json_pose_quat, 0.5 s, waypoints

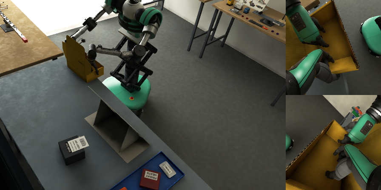R 566 11 817, 1 0 -100, 0 100 0, 41, tips 16 8 124, 15 86 125, 6 43 74, -10 41 66, -21 39 59. L 550 146 842, -14 47 -87, -26 83 50, 26, tips 15 -18 125, 15 -74 125, 6 -44 70, -9 -41 62, -21 -39 56. Base. Camera 1421 1293 2059, -57 -43 -70, -69 71 12
{"right": {"position": [0.566, 0.011, 0.817], "rotation": [0.003, -0.002, 1.000, 0.001], "gripper": 0.041, "thumb": [0.016, 0.008, 0.124], "index": [0.015, 0.086, 0.125], "middle": [0.006, 0.043, 0.074], "ring": [-0.010, 0.041, 0.066], "little": [-0.021, 0.039, 0.059]}, "left": {"position": [0.550, 0.146, 0.842], "rotation": [0.036, 0.146, -0.955, -0.254], "gripper": 0.026, "thumb": [0.015, -0.018, 0.125], "index": [0.015, -0.074, 0.125], "middle": [0.006, -0.044, 0.070], "ring": [-0.009, -0.041, 0.062], "little": [-0.021, -0.039, 0.056]}, "base": [0.000, 0.000, 0.000]}

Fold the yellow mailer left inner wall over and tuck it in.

{"right": {"position": [0.564, 0.010, 0.793], "rotation": [-0.006, 0.005, 1.000, 0.005], "gripper": 0.026, "thumb": [0.020, 0.024, 0.124], "index": [0.015, 0.079, 0.126], "little": [-0.021, 0.039, 0.060]}, "left": {"position": [0.553, 0.146, 0.830], "rotation": [0.035, 0.106, -0.951, -0.287], "gripper": 0.015, "thumb": [0.013, -0.029, 0.123], "index": [0.016, -0.068, 0.125], "middle": [0.006, -0.044, 0.072], "ring": [-0.010, -0.041, 0.063], "little": [-0.021, -0.040, 0.057]}, "base": [0.000, 0.000, 0.001]}
